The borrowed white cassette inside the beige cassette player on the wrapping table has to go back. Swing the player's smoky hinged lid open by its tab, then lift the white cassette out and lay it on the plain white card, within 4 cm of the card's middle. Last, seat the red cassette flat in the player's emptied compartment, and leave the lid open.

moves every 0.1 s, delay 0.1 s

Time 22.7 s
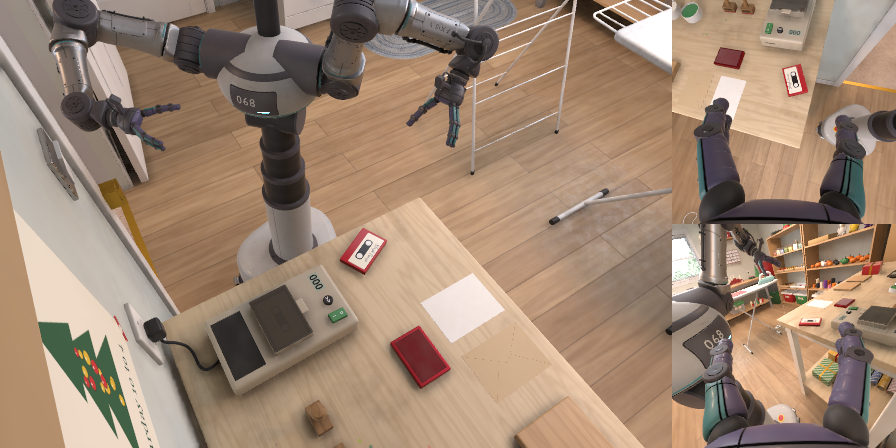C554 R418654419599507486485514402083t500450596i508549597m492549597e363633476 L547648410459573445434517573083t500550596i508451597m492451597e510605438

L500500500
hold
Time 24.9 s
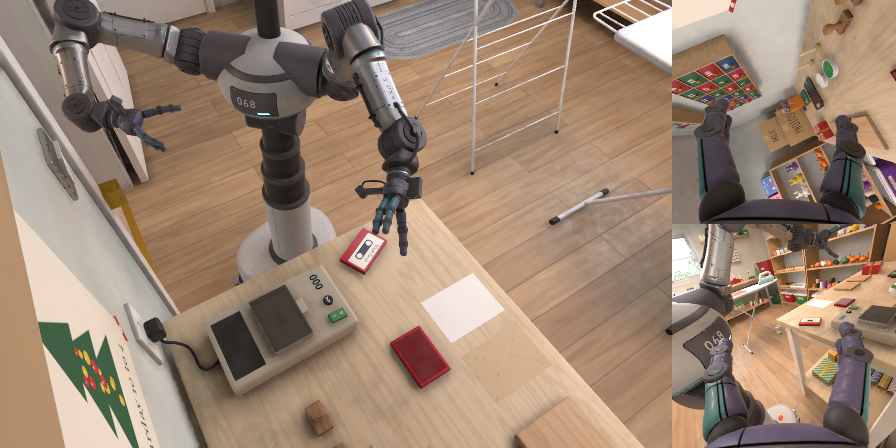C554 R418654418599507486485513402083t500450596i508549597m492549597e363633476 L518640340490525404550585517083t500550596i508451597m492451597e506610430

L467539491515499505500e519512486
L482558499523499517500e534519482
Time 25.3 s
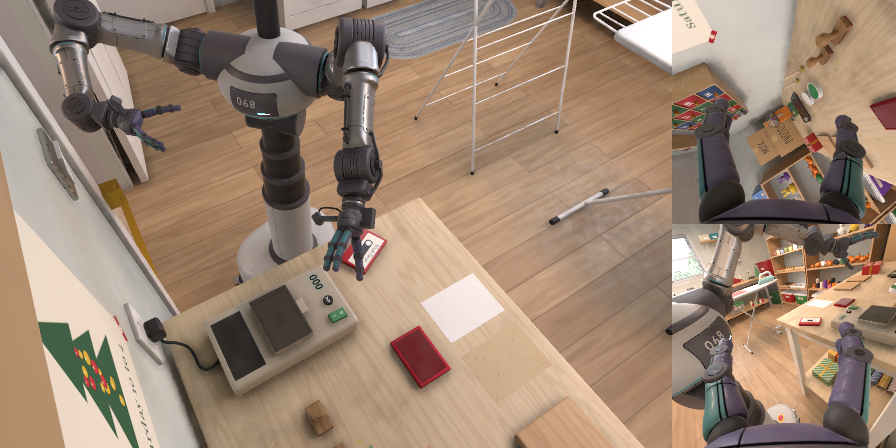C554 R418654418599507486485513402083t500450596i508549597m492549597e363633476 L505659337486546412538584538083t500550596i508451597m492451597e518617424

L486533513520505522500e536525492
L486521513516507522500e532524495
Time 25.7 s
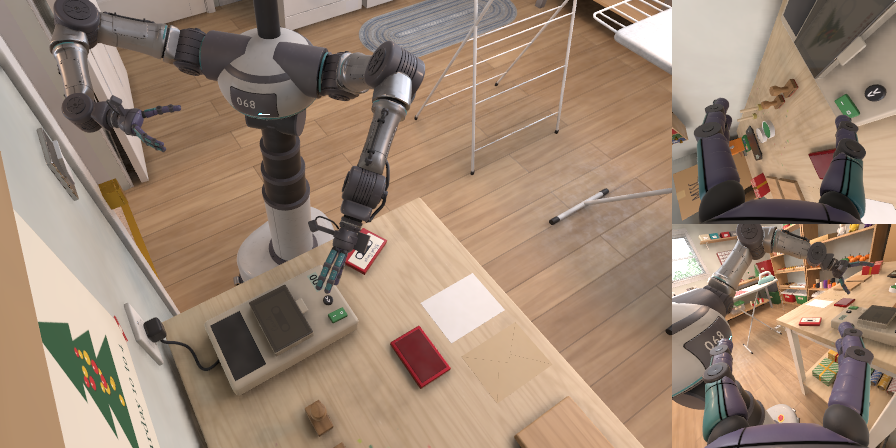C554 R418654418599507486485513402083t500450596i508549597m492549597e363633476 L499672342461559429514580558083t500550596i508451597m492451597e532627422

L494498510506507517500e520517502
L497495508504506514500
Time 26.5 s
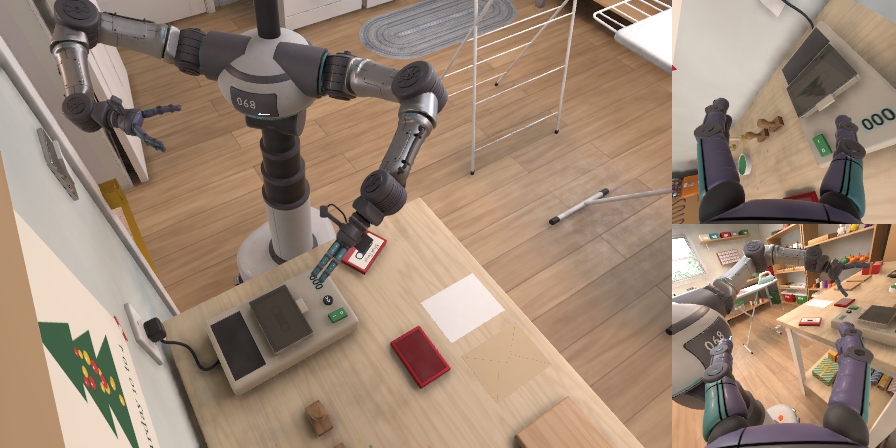C554 R418654418599507486485513402083t500450596i508549597m492549597e363633476 L496670346437549440499577564083t500550596i508451597m492451597e541635423

hold
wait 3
L497506498496497495500
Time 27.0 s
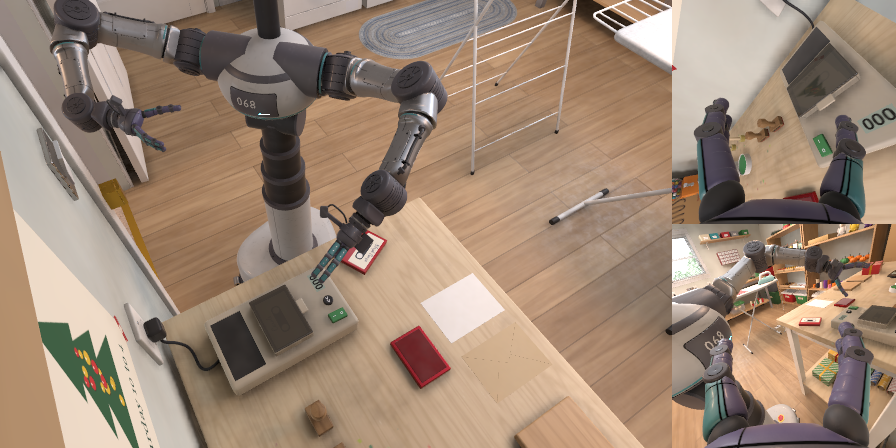C554 R418654418599507486485513402083t500450596i508549597m492549597e363633476 L496670346437549440499577564083t500550596i508451597m492451597e541635423

L493513496492493490500
L491516496490491488500
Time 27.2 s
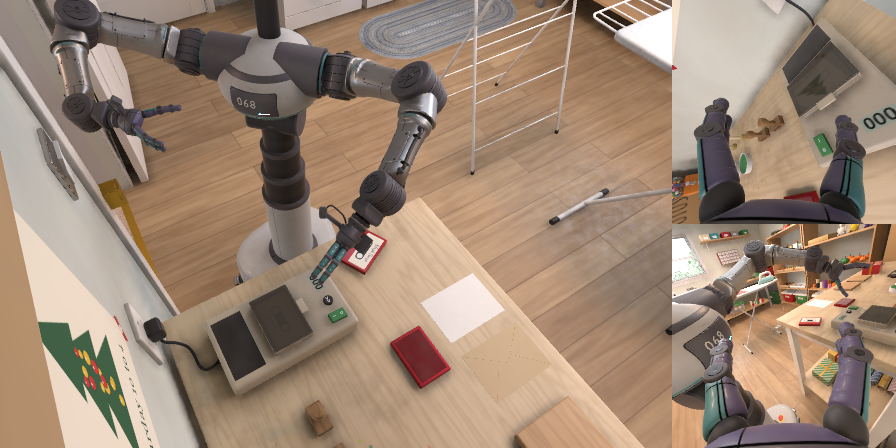C554 R418654418599507486485513402083t500450596i508549597m492549597e363633476 L495672346442550436501579561083t500550596i508451597m492451597e539633422

L492516496490491487500
L493516495491491487500
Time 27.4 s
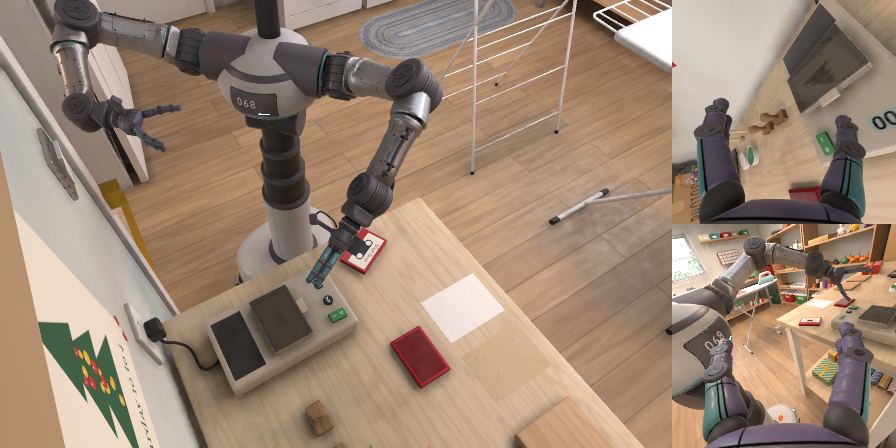C554 R418654418599507486485513402083t500450596i508549597m492549597e363633476 L493675344451550428504583555083t500550596i508451597m492451597e534631421

L493516495491492488500
L492516495492493490500
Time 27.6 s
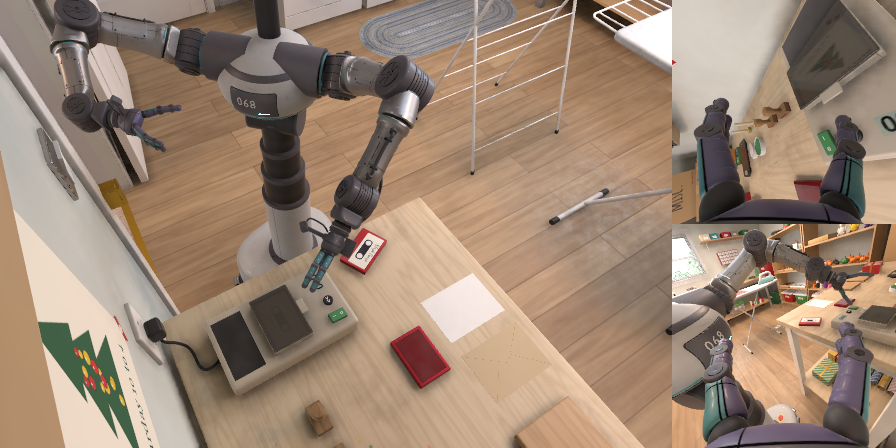C554 R418654418599507486485513402083t500450596i508549597m492549597e363633476 L492679343461550422509586550083t500550596i508451597m492451597e528628419

L491516494493494492500
L490514493496497495500
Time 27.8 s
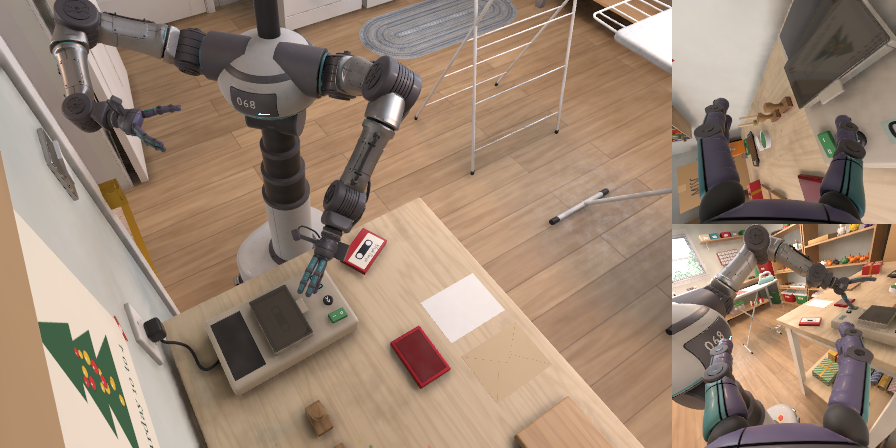C554 R418654418599507486485513402083t500450596i508549597m492549597e363633476 L490682342469548418513588546083t500550596i508451597m492451597e522629416

L489511492
L489506493
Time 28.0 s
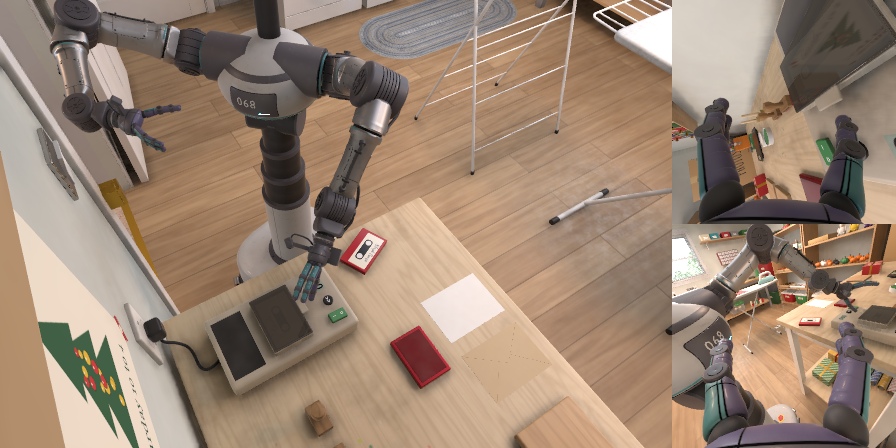C554 R418654418599507486485513402083t500450596i508549597m492549597e363633476 L488685340471547416515588544083t500550596i508451597m492451597e519630414

L491501495
L494492498499499500500
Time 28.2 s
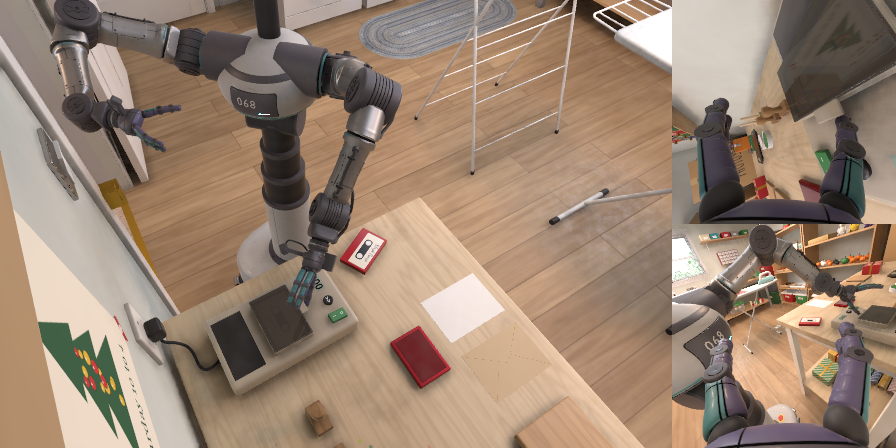C554 R418654418599507486485513402083t500450596i508549597m492549597e363633476 L486686339471547416515588544083t500550596i508451597m492451597e517631413

L497483499
L496476499498498501500t500496502
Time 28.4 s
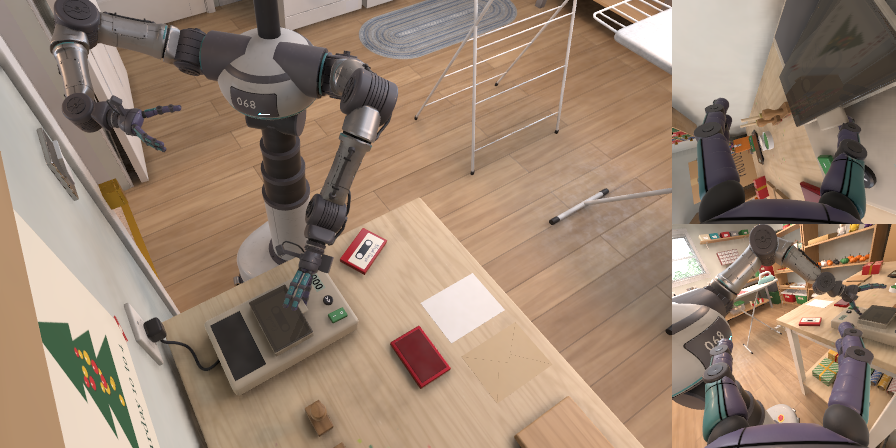C554 R418654418599507486485513402083t500450596i508549597m492549597e363633476 L485684338472546416515589544083t500553594i508451597m492451597e515629414

L493472498496498502500t500496502
L490471496496497502500
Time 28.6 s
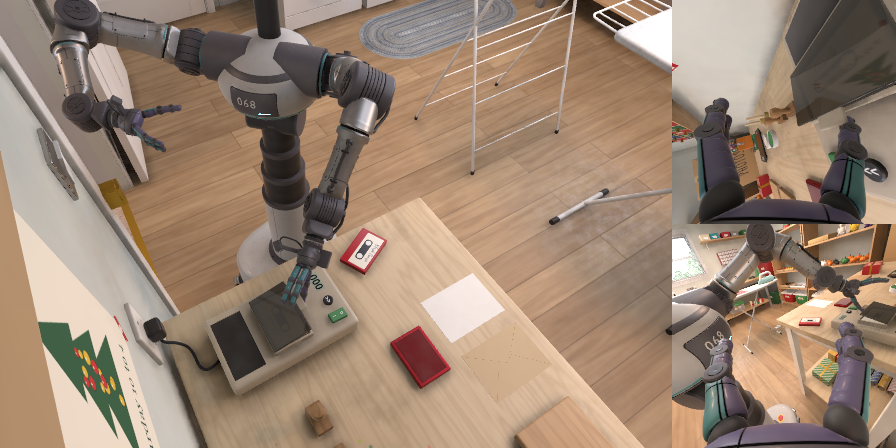C554 R418654419599507486485513402083t500450596i508549597m492549597e363633476 L484679338473544415514590542083t500551595i508451597m492451597e514626416

L487472494496497502500t500497501
L483475492495497501500
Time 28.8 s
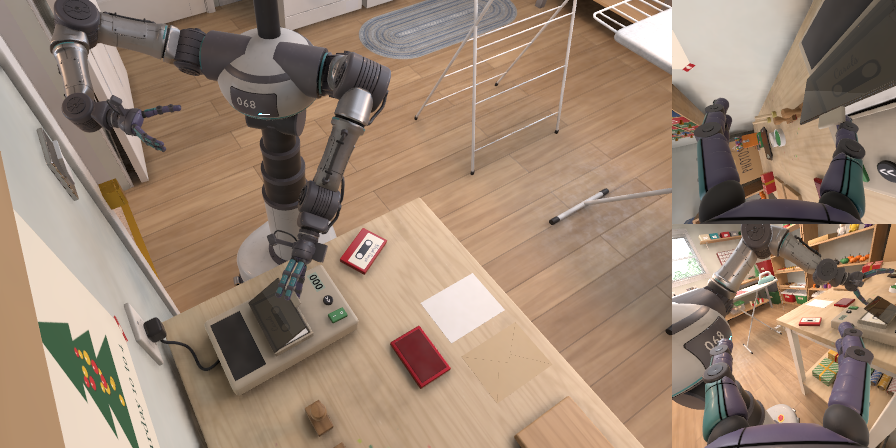C554 R418654418599507486485513402083t500450596i508549597m492549597e363633476 L482673337474542413512591540083t500550596i508451597m492451597e510623417

L481480490496497501500
L478484489496497501500
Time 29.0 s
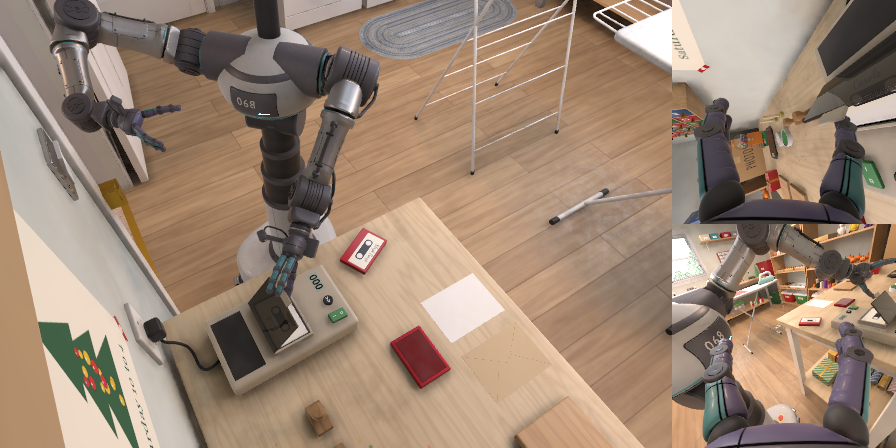C554 R418654418599507486485513402083t500450596i508549597m492549597e363633476 L478667335476538411510592537083t500549596i508451597m492451597e504622418

L476487488496497501500
L477492489496498501500
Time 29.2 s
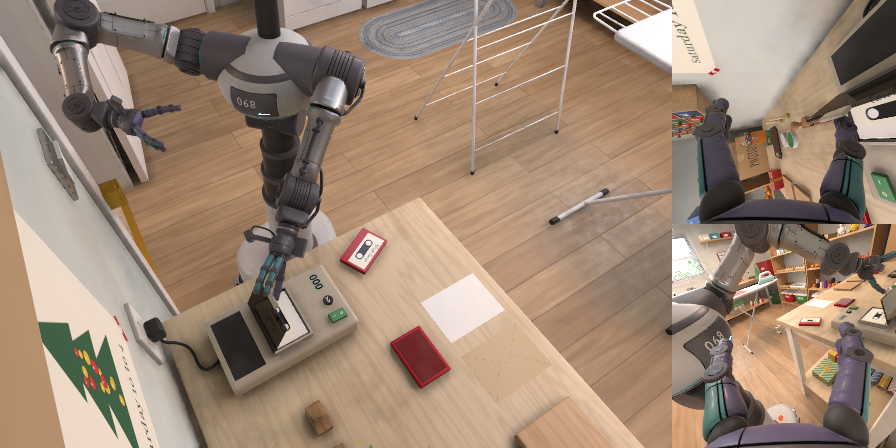C554 R418654418599507486485513402083t500450596i508549597m492549597e363633476 L473664332478535409509593534083t500549596i508451597m492451597e497624417

L480496490496498501500t500500501
L486499493
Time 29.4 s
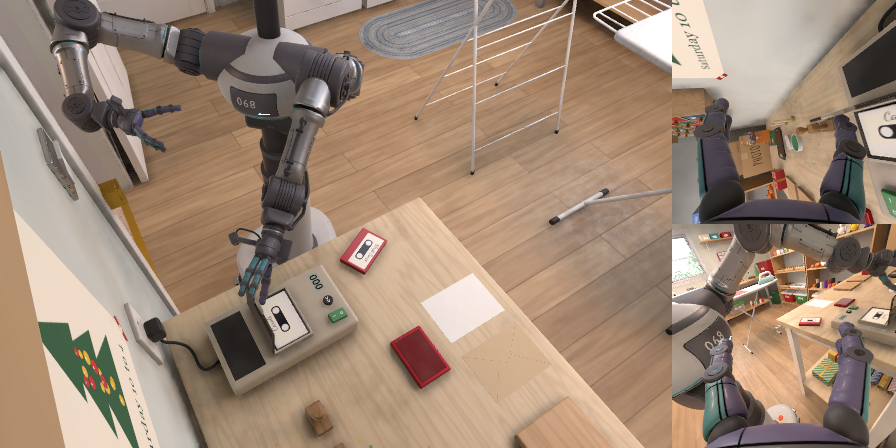C554 R418654418599507486485513402083t500450596i508549597m492549597e363633476 L468663329479533408507595532083t500549596i508451597m492451597e492626417

L492501497500500501500t500498500i500502500m500502500
L506505506510499502500t500496499i500505500m500505500
